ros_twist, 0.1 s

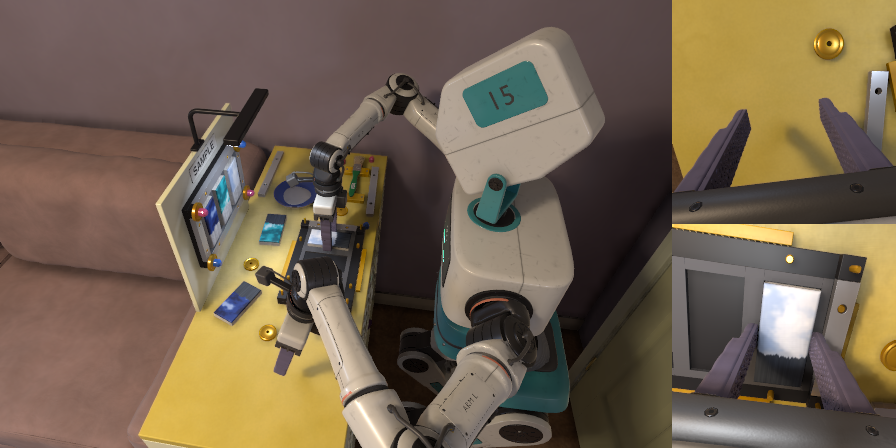R 429 -120 30, -2 0 -100, 3 -100 0, 57. L 432 254 83, 26 -2 -97, -8 -100 0, 75. Base. Camera 241 694 884, 15 -71 -69, -98 -20 0

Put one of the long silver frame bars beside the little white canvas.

right_twist: {linear: {x: 0.002, y: 0.000, z: 0.052}, angular: {x: 0.00, y: 0.00, z: 0.00}}
right_gripper: {position: 0.057}
left_twist: {linear: {x: 0.000, y: 0.000, z: 0.000}, angular: {x: 0.00, y: 0.00, z: 0.00}}
left_gripper: {position: 0.075}
cmd_vel: {linear: {x: 0.000, y: 0.000}, angular: {z: 0.00}}
